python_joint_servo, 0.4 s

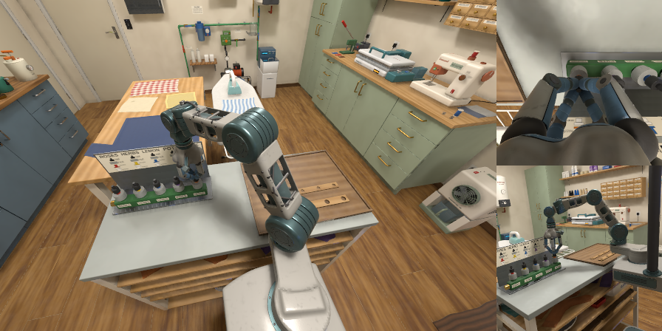R joints 9 -48 25 85 0 69 -4, 553 248 141, 1 1 -100, 73 69 2, 6, tips 0 -13 157, 12 0 157, 0 12 157, -13 0 157. Torso joints 591. Base. Head -13 46. Camera 16 143 705, 68 -16 -72, -23 -97 0
arm.servo_j([0.152, -0.844, 0.439, 1.478, 0.003, 1.211, -0.066])
arm.gripper.move(0.006)
arm.move_thumb(0.000, -0.013, 0.157)
arm.move_index(0.012, 0.000, 0.157)
arm.move_middle(0.000, 0.012, 0.157)
arm.move_ring(-0.013, 0.000, 0.157)
torso.move(0.591)
base.move(0.000, 0.000, 0.000)
head.move(-0.228, 0.799)

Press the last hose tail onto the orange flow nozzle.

arm.servo_j([0.150, -0.839, 0.455, 1.480, 0.000, 1.201, -0.067])
arm.gripper.move(0.000)
arm.move_thumb(0.000, -0.001, 0.151)
arm.move_index(-0.008, -0.001, 0.146)
arm.move_middle(-0.001, -0.005, 0.147)
arm.move_ring(0.006, 0.000, 0.146)
torso.move(0.590)
